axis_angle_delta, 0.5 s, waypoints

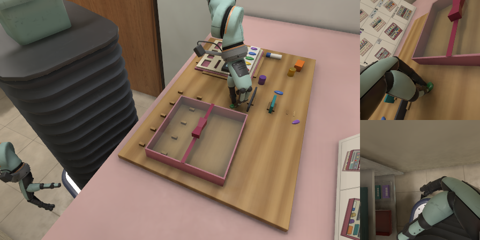R 135 -236 551, 67 57 -47, -5 -60 -80, 81, tips 13 -10 103, 18 89 104, 3 90 105. L 459 249 829, -2 1 -100, -94 34 2, 0, tips 13 -35 103, 14 -45 104, 5 -38 53. Base. Camera 661 -176 1255, -47 48 -74, 74 68 -2

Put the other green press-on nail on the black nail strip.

right position: 0.0 0.0 0.0; rotation: 0.51 0.86 -0.09 0.1; thumb: 0.0 0.0 0.0; index: 0.0 0.0 0.0; middle: 0.0 0.0 0.0
left position: -1.4 0.8 -0.1; rotation: -0.01 0.00 -1.00 15.6; thumb: 0.1 -0.5 -0.2; index: 0.1 0.4 -0.1; middle: 0.0 0.0 0.0
base: 0.0 0.0 0.0
